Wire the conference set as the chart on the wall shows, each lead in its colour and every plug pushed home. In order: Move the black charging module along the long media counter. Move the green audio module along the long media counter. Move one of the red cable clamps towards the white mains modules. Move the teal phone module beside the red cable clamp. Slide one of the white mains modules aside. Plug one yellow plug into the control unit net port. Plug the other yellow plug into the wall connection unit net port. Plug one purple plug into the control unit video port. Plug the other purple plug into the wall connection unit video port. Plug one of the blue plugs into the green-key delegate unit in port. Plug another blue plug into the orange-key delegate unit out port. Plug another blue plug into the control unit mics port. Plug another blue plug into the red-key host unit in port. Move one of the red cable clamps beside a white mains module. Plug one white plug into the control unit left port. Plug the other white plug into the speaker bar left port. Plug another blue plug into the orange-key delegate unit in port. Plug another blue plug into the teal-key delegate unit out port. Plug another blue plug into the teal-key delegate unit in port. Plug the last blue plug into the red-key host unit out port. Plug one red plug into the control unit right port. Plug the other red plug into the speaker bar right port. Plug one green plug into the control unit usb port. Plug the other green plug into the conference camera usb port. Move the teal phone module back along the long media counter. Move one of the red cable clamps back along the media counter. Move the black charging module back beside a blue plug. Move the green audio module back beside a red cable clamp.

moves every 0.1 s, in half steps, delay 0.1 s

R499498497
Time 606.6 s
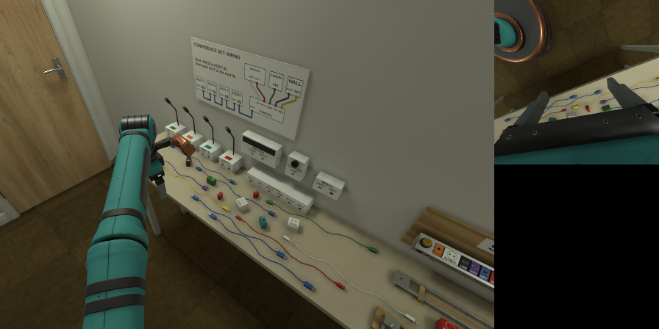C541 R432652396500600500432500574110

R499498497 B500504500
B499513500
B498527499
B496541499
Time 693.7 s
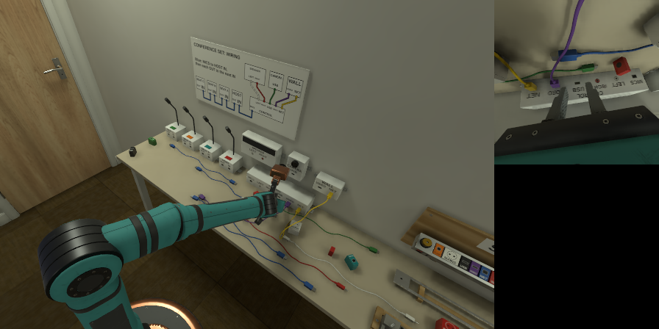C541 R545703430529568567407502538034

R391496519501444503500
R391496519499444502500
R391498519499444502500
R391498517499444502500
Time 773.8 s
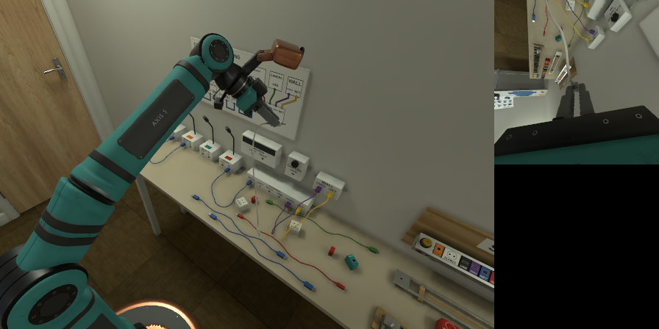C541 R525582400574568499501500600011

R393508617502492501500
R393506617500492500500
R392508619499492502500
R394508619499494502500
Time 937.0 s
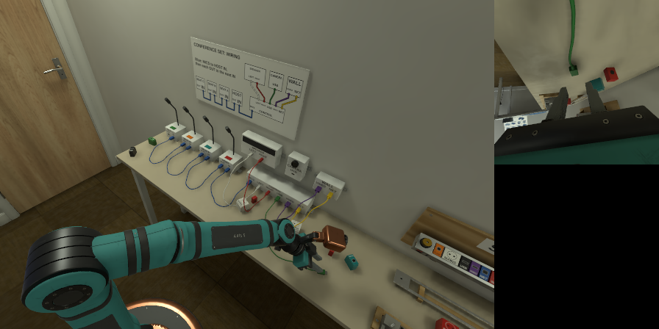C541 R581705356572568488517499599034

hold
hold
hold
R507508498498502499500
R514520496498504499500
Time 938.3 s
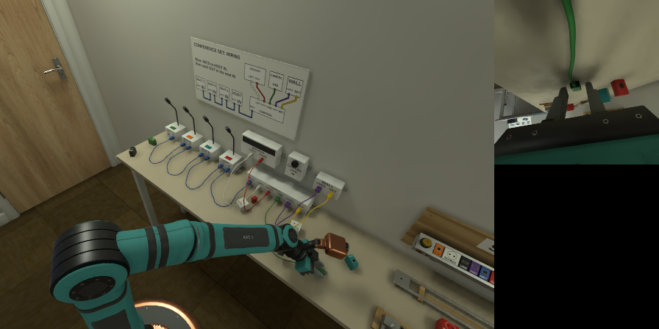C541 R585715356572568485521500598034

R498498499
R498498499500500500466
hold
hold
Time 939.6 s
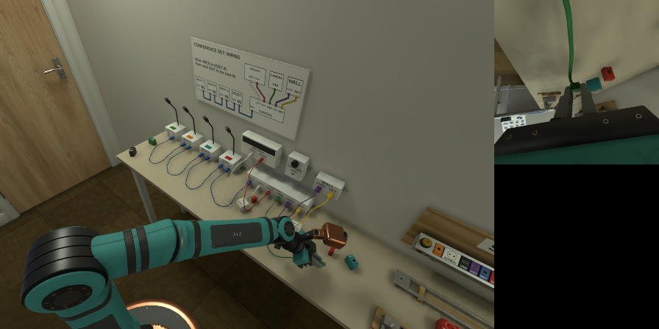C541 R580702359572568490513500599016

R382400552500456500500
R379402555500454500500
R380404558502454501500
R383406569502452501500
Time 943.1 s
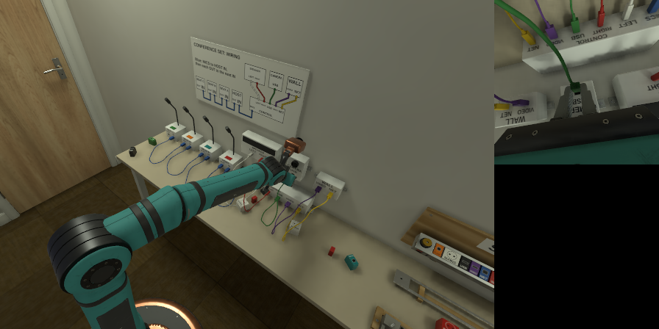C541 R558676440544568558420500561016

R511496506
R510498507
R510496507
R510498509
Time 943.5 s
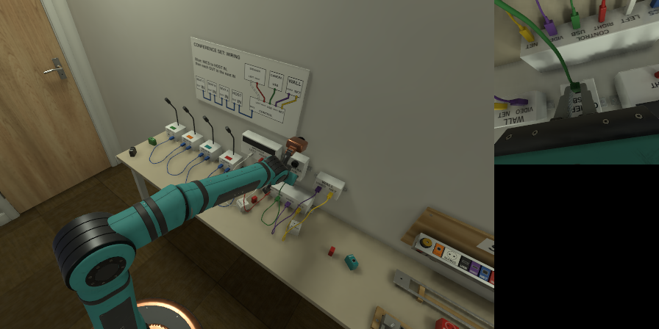C541 R560676441544568558420500561016

R510496509
R507496511
R507496511
R507496511
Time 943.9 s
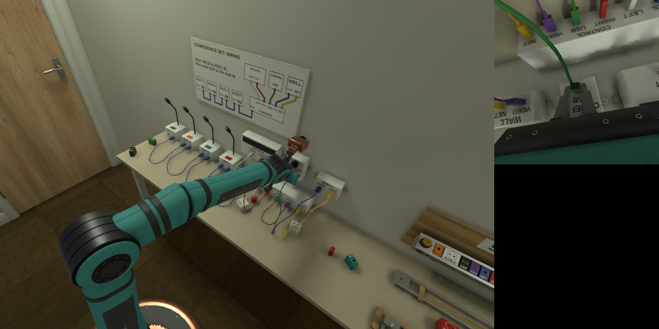C541 R562676443544568558420500561016

R509498511
R510498514
R510498514
R512498516
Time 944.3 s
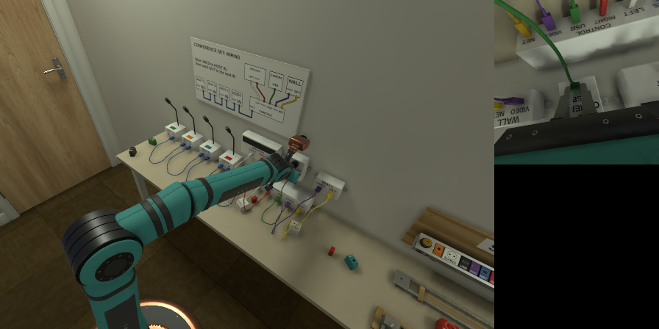C541 R562676443543569558420500560016

R510498514
hold
R504498508
R503498505
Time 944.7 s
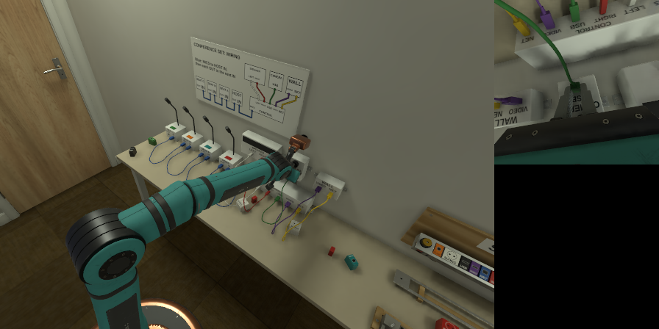C541 R563676444543570557420499561016

hold
R503498503
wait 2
R498498499500500500500
hold
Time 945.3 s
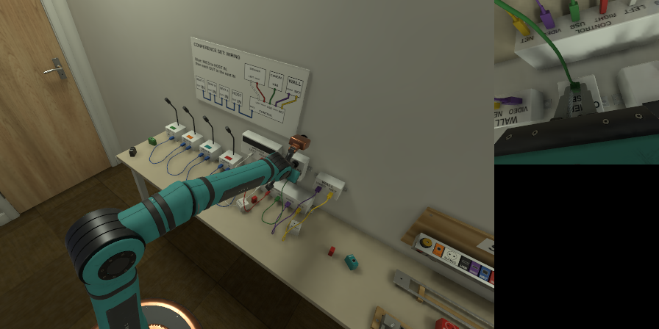C541 R563676444543569558420499561016

hold
hold
R499496497
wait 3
R499496497500500500515
hold
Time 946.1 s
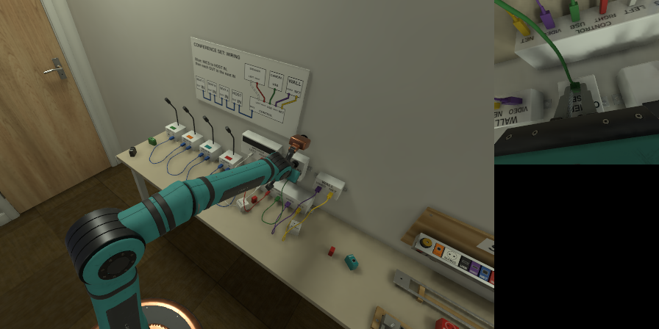C541 R563676444543569558420499561016

hold
R498498499
hold
R496492494503500499500
R490480486503500497500
R484462463
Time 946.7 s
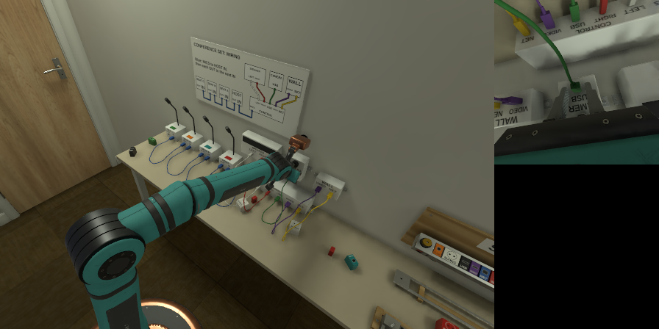C541 R563676444543569558420499561031

R480446437501504498500
R488436408497510501500
R502434383497516503500
R520442368496520505500
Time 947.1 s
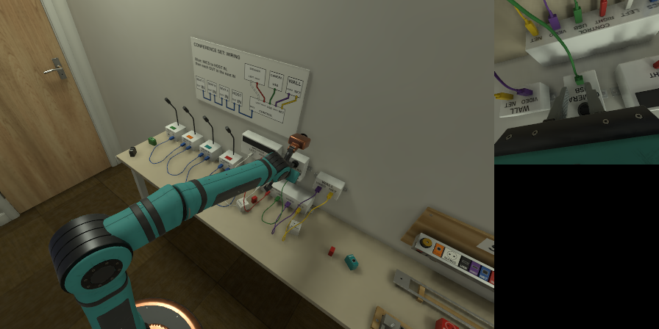C541 R560669437545568558421500562031

R535454358494524504532
R547470355494526506500
R559488355494528506500
R571508359494530506500
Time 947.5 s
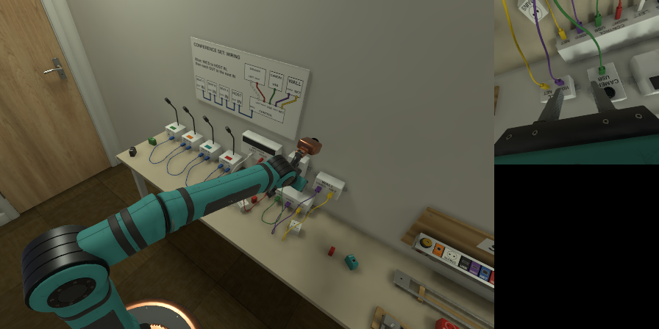C541 R565662417549571551429499570062

R580526364494530506500
R586540370492532506500
R589550375493532508500
R591558382493532508500
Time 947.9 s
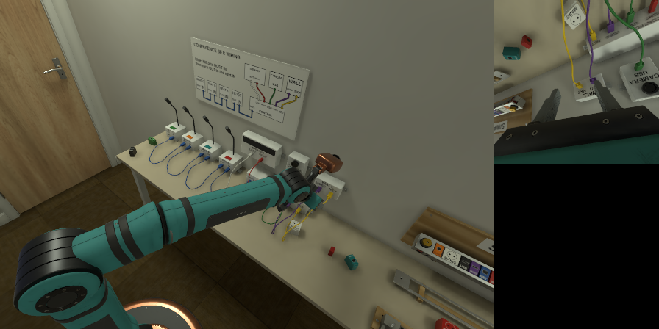C541 R576664396553574541440499580063

R593566389494530506500
R593576400494528506500
R595588413494528506500
R595598428496526507500
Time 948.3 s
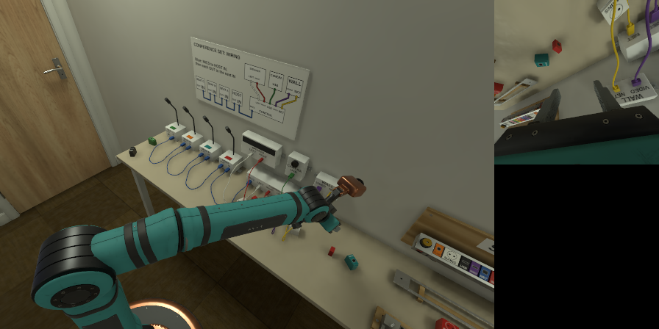C541 R590674379556577531453499588063

R595608440496524505500
R589608453496522505500
R579602463497518503500
R561582474497514503500
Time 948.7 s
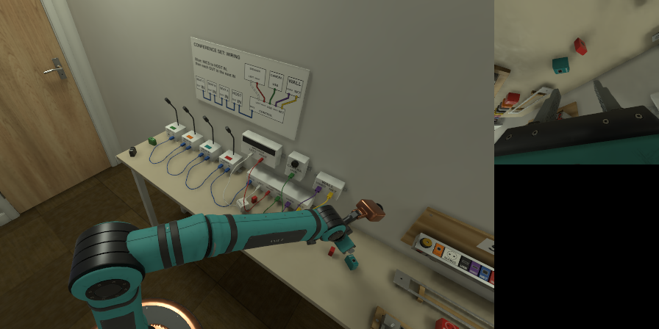C541 R604689369556580522465499594063

R544558481499510502500
R527534488
R514520494500504500500
R507510498
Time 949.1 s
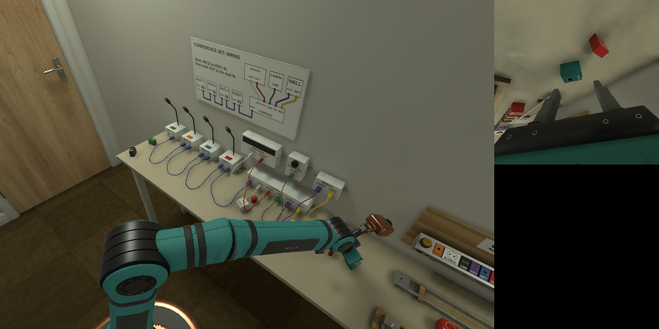C541 R613701365556581518471499596063

R503506499
hold
hold
hold
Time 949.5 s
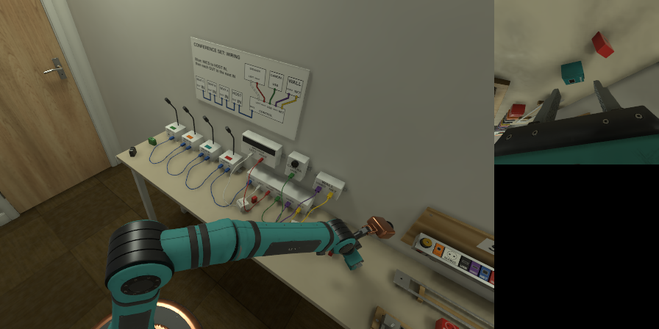C541 R614702365556581517472499596063

hold
hold
hold
R497496503
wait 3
R498498499
R503510499497500501500
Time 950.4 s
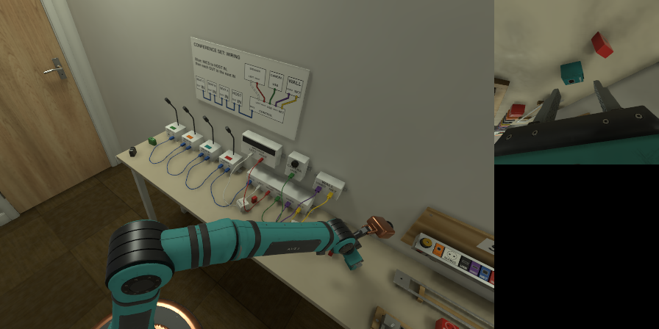C541 R614702365556581517472499596063

R505524497497498501500
R507540498
R504548499497498501500
R502542501
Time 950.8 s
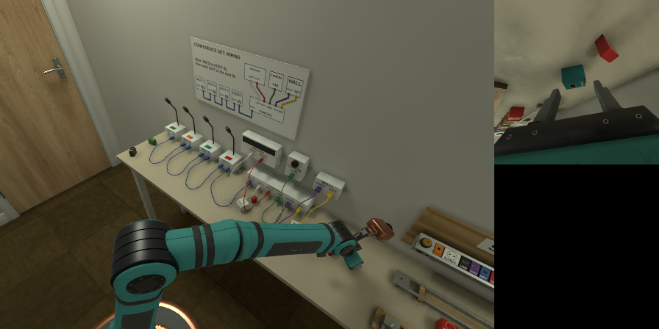C541 R615707365555582517471500596063

R500534500
R498524499
R498514499
hold
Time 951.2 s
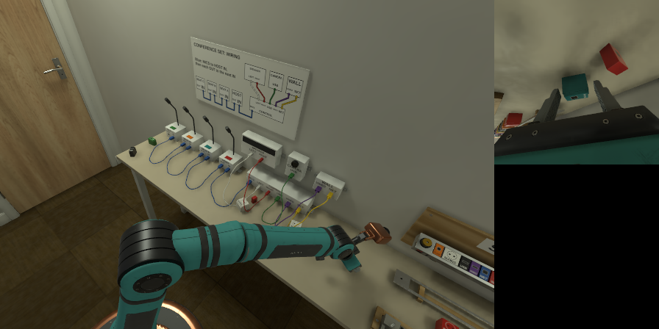C541 R616712365555582516471500596063

hold
R497498501500500500460
R497498501500500500460
R498498499500500500460
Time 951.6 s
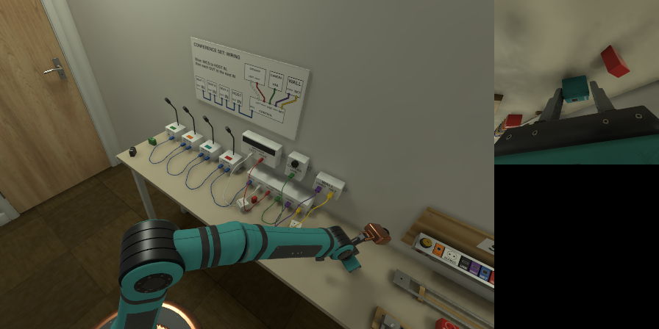C541 R616713365555582516471500596044

R498498499500500500490
R498494499500500500490
R496482499500500500490
R492464499
R476438496
R456422492
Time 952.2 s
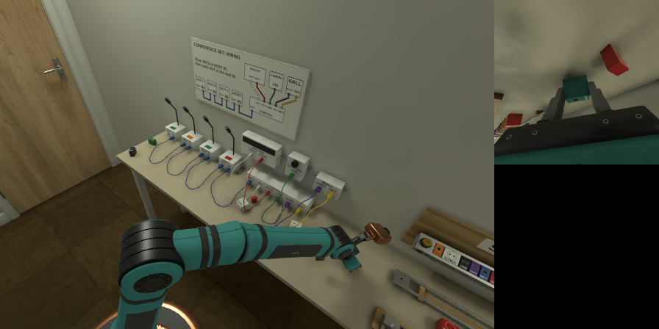C541 R616712365555582516471500596044

R422424487
R392436484
R366452484
R355462487500502500500
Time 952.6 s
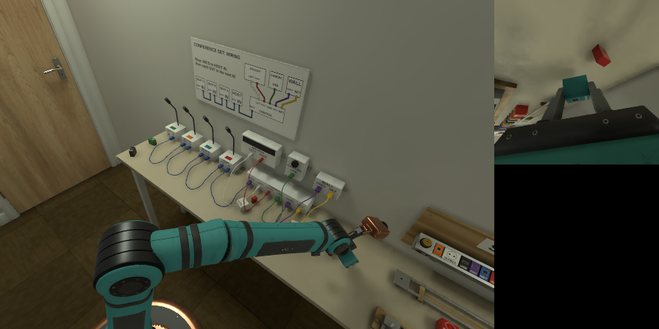C541 R607701363555582516471500596044

R351468494
R351474504
R351480519
R352486530500502500500
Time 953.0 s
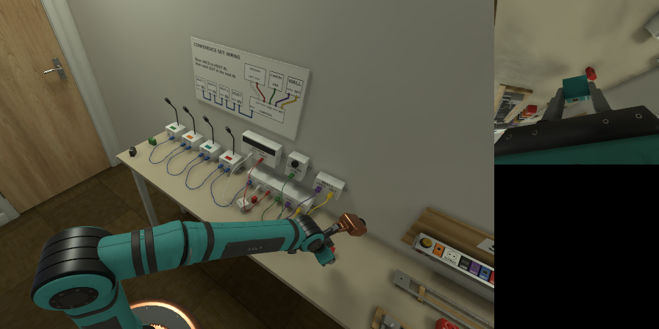C541 R585696362555582516472500596044

R354490543
R358494551500502500500
R359498558
R363502565
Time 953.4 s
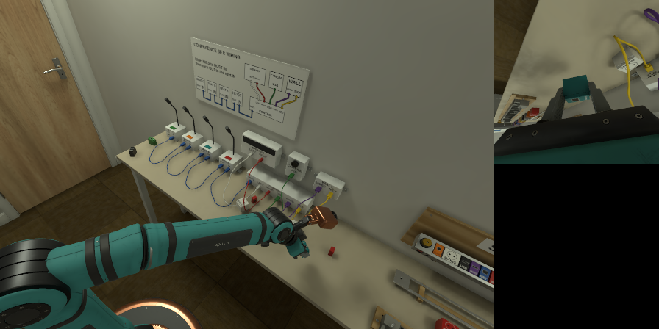C541 R563694367556582515473501596044

R367506573501502503500
R376510584
R389518596
R404528610
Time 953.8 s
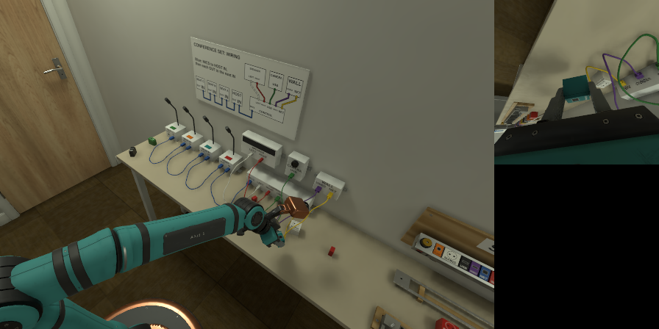C541 R543695378556582514474501597044

R419536619
R437546618500502500500
R464562593
R490574562
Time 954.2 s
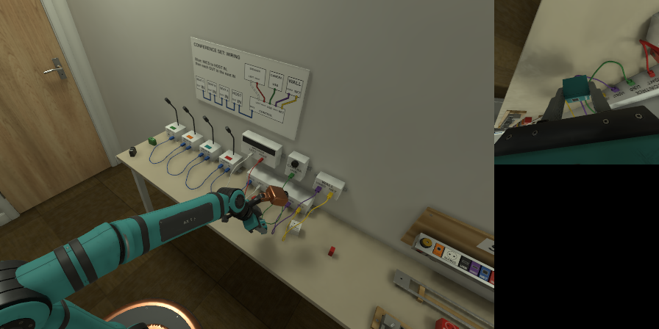C541 R529700394556582514475501597044

R505566531
R506550513
R503530503
R500520500
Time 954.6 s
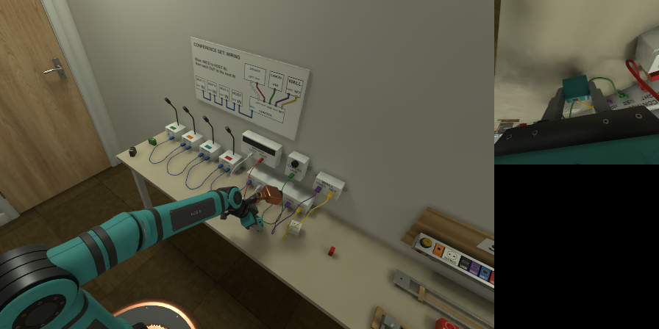C541 R528710402556582513475501597044

hold
R498506499
R499502497
hold
